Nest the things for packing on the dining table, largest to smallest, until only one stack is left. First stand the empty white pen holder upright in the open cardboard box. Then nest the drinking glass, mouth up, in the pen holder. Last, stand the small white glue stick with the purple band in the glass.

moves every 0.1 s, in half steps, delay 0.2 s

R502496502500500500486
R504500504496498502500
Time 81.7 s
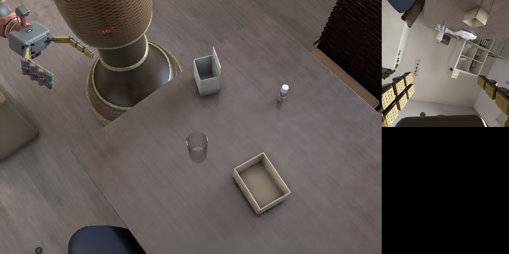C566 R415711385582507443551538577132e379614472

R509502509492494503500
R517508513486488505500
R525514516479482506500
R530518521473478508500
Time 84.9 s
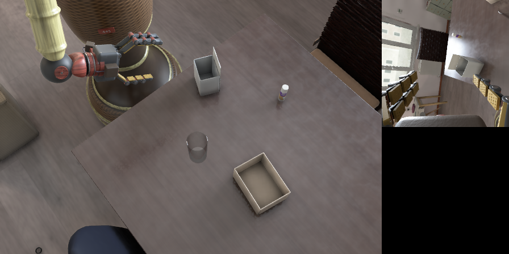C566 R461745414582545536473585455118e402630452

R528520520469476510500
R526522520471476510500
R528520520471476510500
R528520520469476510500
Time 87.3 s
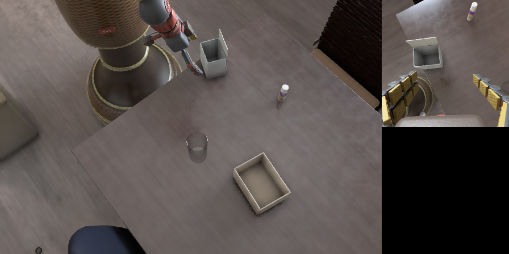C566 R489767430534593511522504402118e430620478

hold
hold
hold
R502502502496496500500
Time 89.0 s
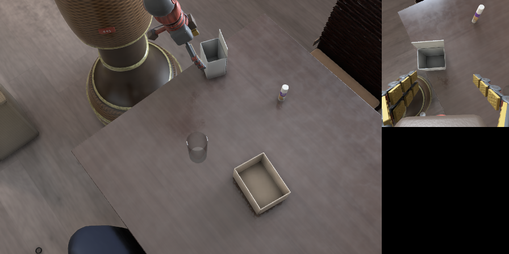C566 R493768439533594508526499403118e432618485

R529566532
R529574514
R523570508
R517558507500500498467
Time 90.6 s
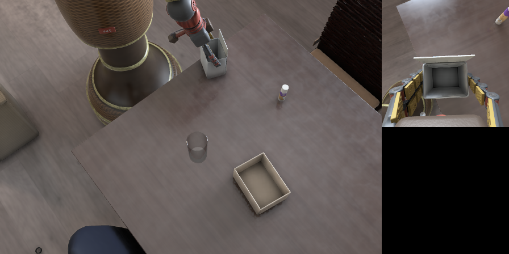C566 R504791450533594509528499404089e445634481

hold
R498480502
R500462494500502500500
R509442467500512500500
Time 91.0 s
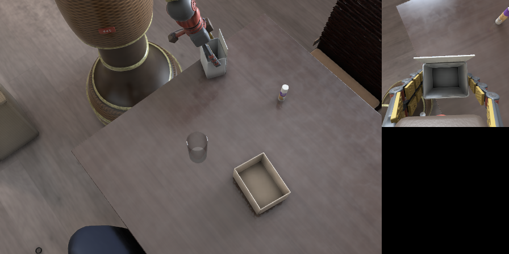C566 R504791450533594509528499404089e445634481

R515436441500522500500
R525434418500530500500
R528438406500534500500
R528444402500536500500
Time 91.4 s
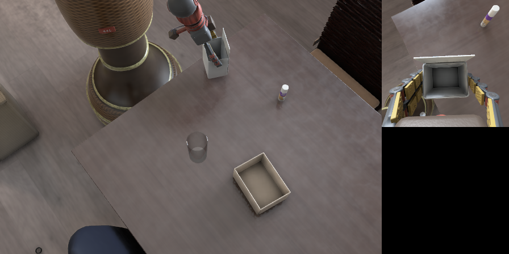C566 R506781442533594506518499402089e443628481

R528448402498536498500
R530454398498538498500
R530462396498540500500
R531472394500540500500
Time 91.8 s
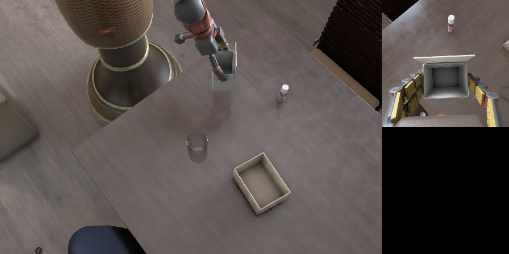C566 R512771422534594498494500400089e444624476

R531476394498540500500
R531482394498540500500
R531486394498540500500
R531492394498540498500
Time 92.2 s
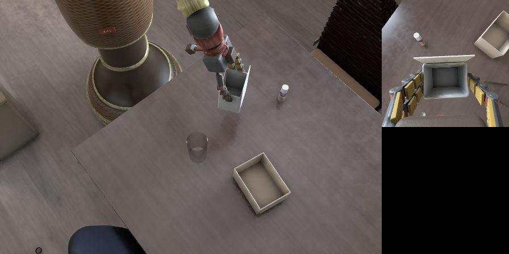C566 R520766397530595488463500407089e449628466

R531494394498540498500
R530496396498540498500
R531498394498540500500
R531500394498540500500
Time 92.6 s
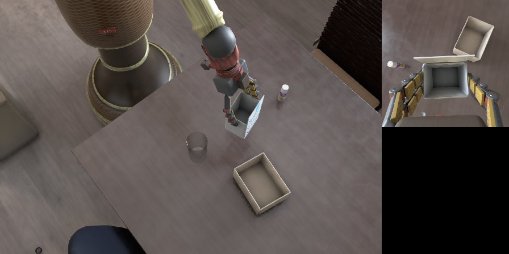C566 R525766378526595481441500419089e454634459

R531502394498538500500
R530504400498536498500
R527504410498534498500
R520502431498526498500
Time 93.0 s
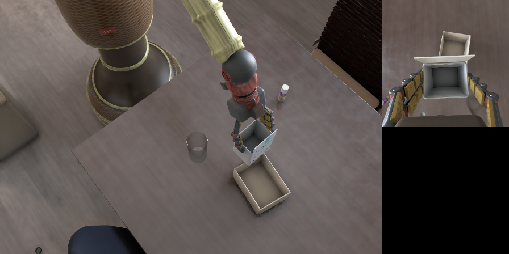C566 R533767353518595474420499440089e462652447

R512498455496518498500
R503496482
R500494498498504500500
hold
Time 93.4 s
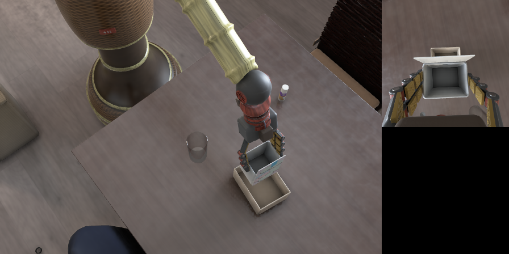C566 R536769342515594471412499452089e465663442

R500496504500500500500
hold
R496504502
R494518500
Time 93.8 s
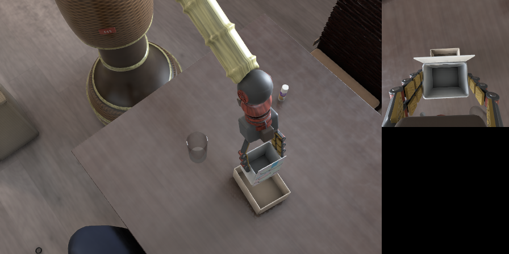C566 R536769342514594470412499453089e465664442

R492540497
R494560500
R496568500
R498570502
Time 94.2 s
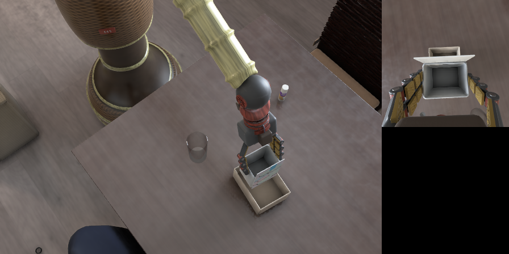C566 R535775342514595471412499453089e466666441

R498558502
R498540504
R498522504
R498516504
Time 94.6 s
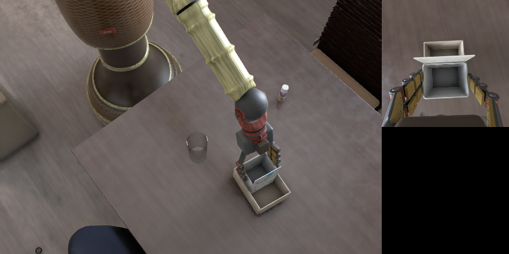C566 R535789341514595471412499453089e467676439

R496512504
R496510504
R496510504502498498500
hold
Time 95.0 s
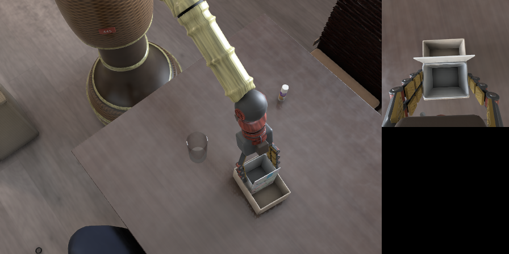C566 R535791341514594470412498453089e468678438

R496510504
R496510504502500498514
hold
hold
hold
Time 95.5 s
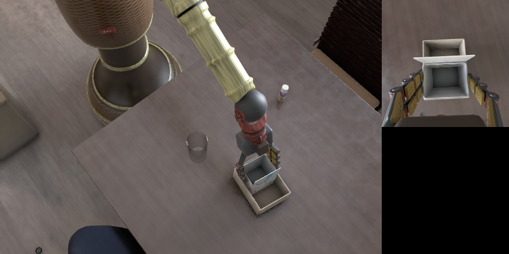C566 R536791341514594469412498453089e468679438

hold
hold
hold
hold
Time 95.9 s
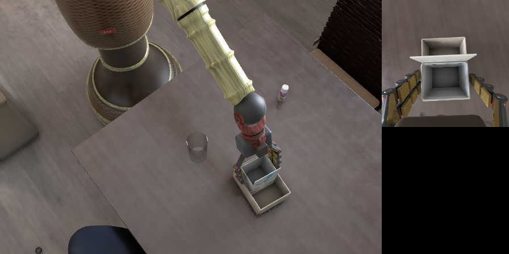C566 R535793341515594470412499452103e467679438

hold
R498480502
R494458504500500500488
R479432512500502500500
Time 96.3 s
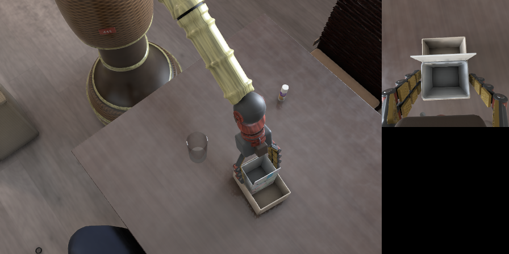C566 R535793342515594471412499452103e467678438

R460422523500506500500
R433430537500510500500
R412448549502514500500
R399466554502514500500
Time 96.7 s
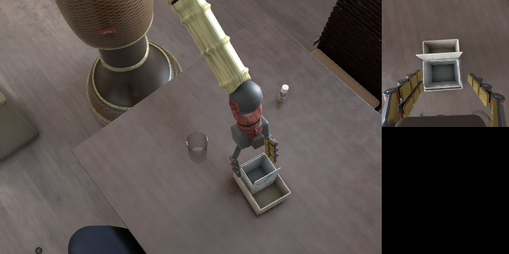C566 R531781344515594470411499454096e465667441

R399474554500516500500
R397482556500516502500
R397486556502516502500
R401488554502514500500
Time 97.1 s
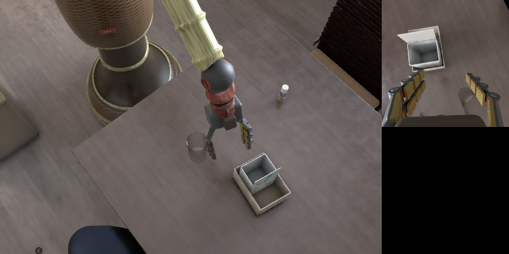C566 R511774355512594468407500464091e455648447

R410492549502514500500
R429496538500512502500
R452498526500508502500
R475498514
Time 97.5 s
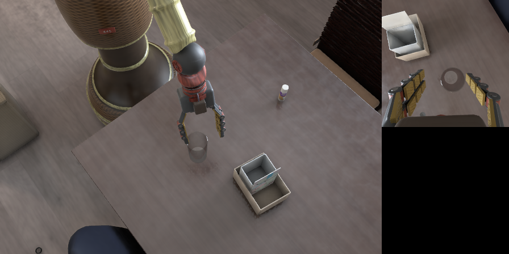C566 R491772366509594467403500474091e444634455

R490498505
hold
hold
hold
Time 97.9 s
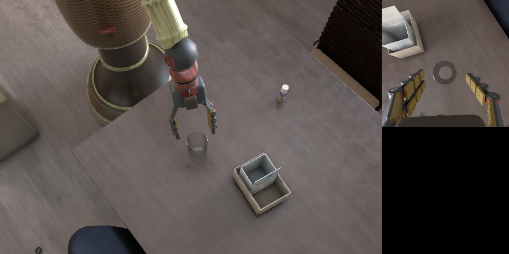C566 R488773367508594467403500475091e443633456

hold
hold
R496494502
hold
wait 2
